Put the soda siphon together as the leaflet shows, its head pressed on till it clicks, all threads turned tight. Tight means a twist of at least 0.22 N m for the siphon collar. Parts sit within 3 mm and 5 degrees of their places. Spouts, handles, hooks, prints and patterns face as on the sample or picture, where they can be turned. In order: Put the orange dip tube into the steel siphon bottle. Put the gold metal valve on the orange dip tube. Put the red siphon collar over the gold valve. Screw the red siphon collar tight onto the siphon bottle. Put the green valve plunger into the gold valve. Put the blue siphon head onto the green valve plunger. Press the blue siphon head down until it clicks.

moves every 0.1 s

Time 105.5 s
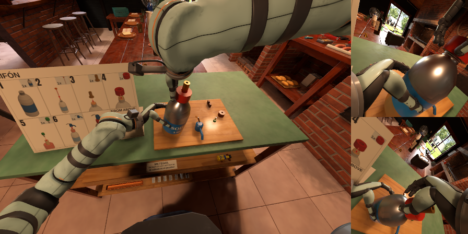C549 R497559323500600500504500600031t512517605i520561606m505560605e570500291 L495586325595530500502494400076t503510602i519423607m505421607e405604255

hold
L502499500t502474502
hold
hold
hold
Rt500497500i500504500m500504501
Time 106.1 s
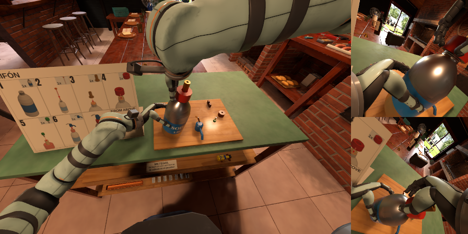C549 R497559323500600500508500600030t512517605i520561606m505560605e569499290 L495586325595530500502494400076t504510602i519423607m505421607e406604255

Rt500491500i500509500m500510501
Rt500486500i500514500m500515500
Rt500486500i500514500m500514500 Lt502475502i499520499m499509499
Rm500509499
hold
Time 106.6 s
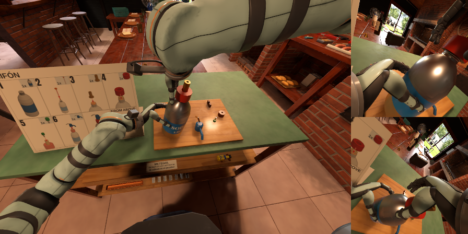C549 R497559323500600500508500600062t512502605i520577606m505577606e569499290 L495587325595530500502494400076t505510602i519422606m504421606e406604255

R501498499
R502496499500500501500m500501500 Lt501478502i499519500m500508500
R505495499500500503500 Lt501479502i499518500m500507500
R509495499501500506500 Lt501480502i499517500
R514495498502500507500
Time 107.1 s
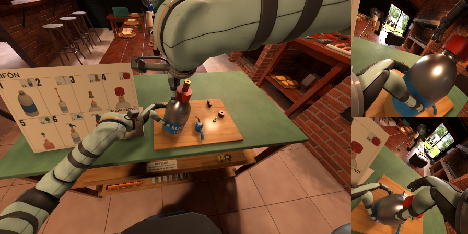C549 R499558323497600501508500600065t512500605i520578606m505579605e573499290 L495587325595530501502494400076t505510602i519422606m504420606e406604255

R518496497502500508500
R518498496502500508500
R513498497501500506500
R507498498501500503500
hold
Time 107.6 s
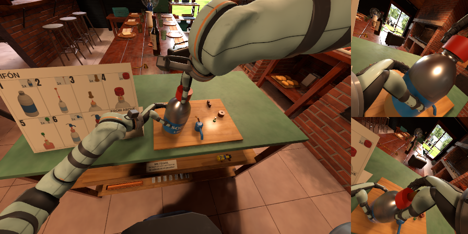C549 R506557322484599504508497600065t512500605i520578606m505579605e585502287 L495586325595530501502494400076t506509602i519422606m504420606e405604255

hold
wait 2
R501499499
hold
hold
R501498500t501499500m500498500
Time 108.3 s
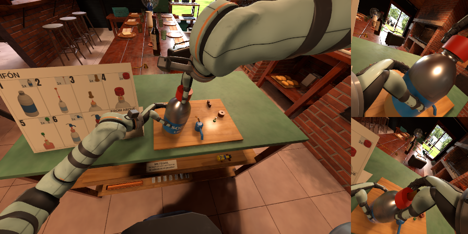C549 R506557322484599504508497600065t512500605i520578606m505579605e585502287 L495586325595530501502494400076t506509602i519422606m504420606e406604255

R501498501t501505500i500494500m500493500
R501499502t500510500i500489500m500488500 Lt499480502
R501499502i500489500m500488500
Rt500509500i500490500m500489500
Rt500508500i500496500m500495500
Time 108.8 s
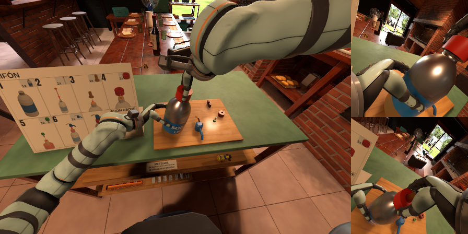C549 R506557323484599504508497600045t513508605i520567606m505566606e585503287 L495586325595530501502494400076t505510602i519422606m504420606e406604255

Rt500497500i500499500m500499500
Rt500505499i500497499m500497499
Rt501513498i499493499m500493498
Rt501520497i499491498m500491497
hold
Rt501520497i499489498m500488497
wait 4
R501497499
hold
hold
hold
Lt499485502i499513501m501506500
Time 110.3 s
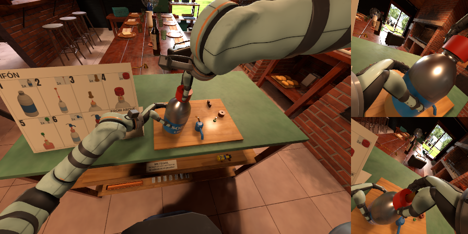C549 R506557323484599504508497600042t513509605i520564605m506564605e585503287 L495586325595530501502495400076t505509602i519422606m504420606e406604255

Lt500495501i500504500m500502500
Lt500501500i500499500m500499500
Lt500501500i500499500
Lt500501499i500498500m500498500
Lt500501499i500498500m500497500
Lt501504499i500494499m500493500
Lt504508497i499488496m499488497
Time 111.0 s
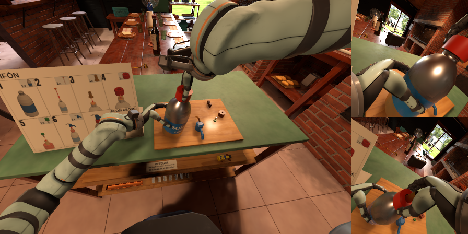C549 R506557323484599504508497600042t513509605i520564605m506564605e585503287 L495586325595530501503495400081t505512601i520418606m505417606e406605255

Lt505510495i499484492m499484493
Lt503506496i499487493m499488493
hold
Lt503500500
Li499499499
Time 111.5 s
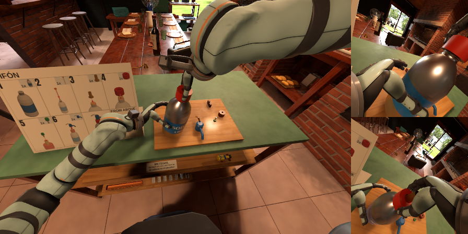C549 R506557323484599504508497600042t513509605i520564605m506564605e585503287 L495586325595530501503495400081t510522597i518401598m503400599e406605255

hold
R498498499499500499500 L500498498501501500500
R495498499499500498500
R493498500500500497500 L500499499501502500500
R491498500500500496500 L500499499502503500500
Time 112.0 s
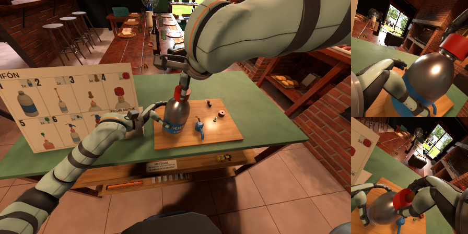C549 R505557323486599503508498600042t513509605i520564605m506564605e582502288 L495586325595530500501496400081t513521597i518400597m503400599e405604255

R490499500499500495500 L499499499502502500500
R490499500499500495500 L499500499502502501500
R490499500499500495500 L500499498502503500500
R491499500499500496500 L501499498501503500500
R493499501499500496500 L501499498501502500500
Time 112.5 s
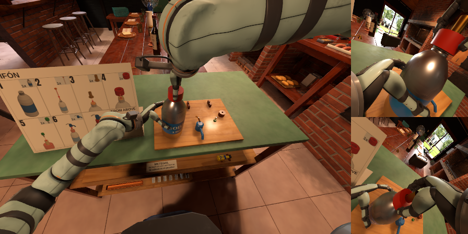C549 R499557324496600502508499600042t513509605i520564605m506564605e573500290 L495587325595530496496499400081t513521597i518400597m503399599e403603255

R495499500500500497500
R496499499500500498500 L500499499501501500500
R497499499
R498499499500500499500 L501499499501501501500
hold
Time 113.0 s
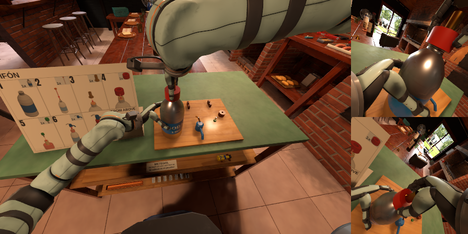C549 R497558325500600501508499600042t513509605i520564605m506564605e568499291 L495587325595531494494501400081t513521597i518400597m503399599e403602256

L500498499500500500500
hold
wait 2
R500498499500504500500
R500498499500508500500
R500498498500512500500
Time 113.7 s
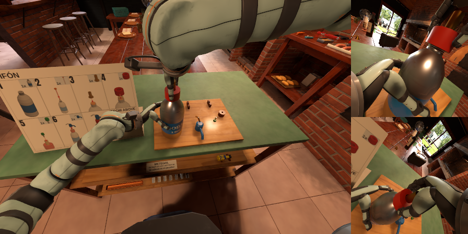C549 R497558325500600501513499599042t511509605i520564605m506564605e566498290 L495587325595531494494501400081t513521597i518400597m503399599e403602256

R500498498500515500500
R500498499500515500500t505520497m499489497
R501498499500512500500
R501498499
R501498499500502500500
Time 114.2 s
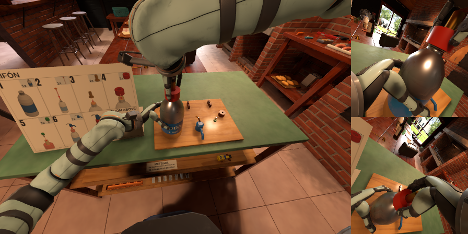C549 R497558325500600501534499594042t512509605i520564605m505564605e560494288 L495587325595531494494501400081t513521597i518400597m503399599e403602256

hold
hold
hold
Lt500494503i500504503m500506504
Lt500489506i500510506m500511506
Lt500489506i500511507m500512506
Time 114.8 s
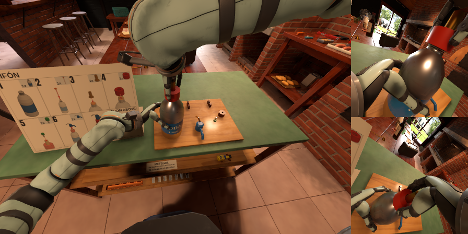C549 R497558325500600501535499594042t512509605i520564605m505564605e560494288 L495587325595531494494501400081t513517600i518404600m503405602e403602256

Li500511505m500512503
Rt505521497i499491499 Lt500498501i500512503m500511501
Lt501490503i500503501m500499500
Lt501480505i500505501m500500501
Lt501471505i500509502m500503500
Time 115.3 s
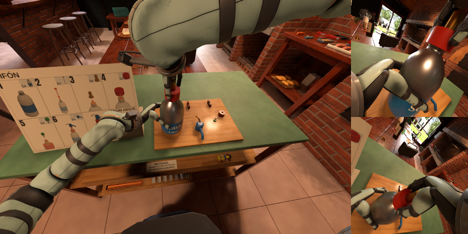C549 R497558325500600501535499594042t513509605i520564605m505564605e560494288 L495587325595531494493501400081t512513602i518411604m503412605e403602256

Lt501474505i500512503m500506501
Lt501477504
hold
hold
R500498498500503500500t504528494i498486497m499486496 Lt502471503i499517503m500509500
R500498498500505500500t505530493i498485497m499485496 Lt502470503i499518503
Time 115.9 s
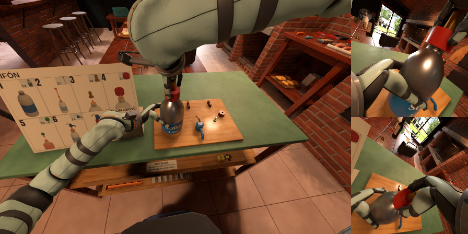C549 R497558325501600501537499593042t512510605i520564605m505564605e559494288 L495587325595531494493501400081t512510603i518412604m504412605e402602256

R500498499500507500500m500485495
R501498499500508500500 L501498499500499500500t502470503
R500498498500508500500
R500498498500508500500
R501498499500507500500 L501499499500498500500
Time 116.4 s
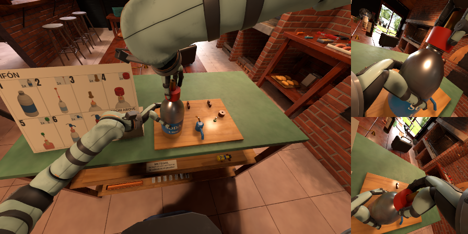C549 R497558325501600501548499588041t508510604i521564605m506565605e555492286 L495587325595531494493501400081t512510603i517412604m504412605e403602256

R501498498500506500500t511529493m498483495
R501498499500500500500 L501498499500500500500
hold
Rt513530493
hold
hold
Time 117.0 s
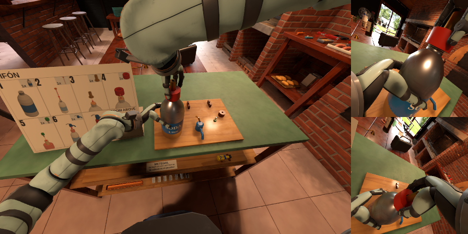C549 R497558325501600501548499588041t509510604i521564605m505564605e555492286 L495587324595531493493500400081t511510603i517411604m504412605e402601256

R501498498500503500500t513530493m499484495
R501498498500506500500t514533491i497484496m499483494 Lt503468503i499520504m500511501
R500498499500508500500t514534490i497483496m499482494 Lt504467503
R500498499500508500500 Lm500512501
R500498499500507500500t515534490 L500499499500497500500
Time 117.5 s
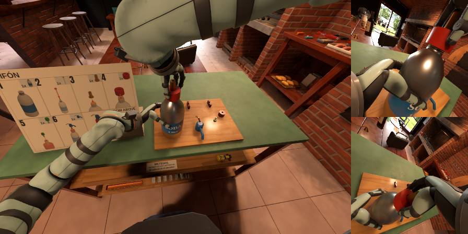C549 R497558325501600501555499583041t508510604i521563605m505565605e552491285 L495587324595531493492500400081t511510603i517411604m504412605e402601256

R501498499500506500500
hold
Rt518533491
hold
Rt518532491i497484496m500483494
Rt519531492i497485497m500484495
hold
Rt518530492
Lt505467503m499512501
Rt518529493
hold
Rm499485495
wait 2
Rt510515499i498493499m499492498 Lt506473503i499516503m499510500
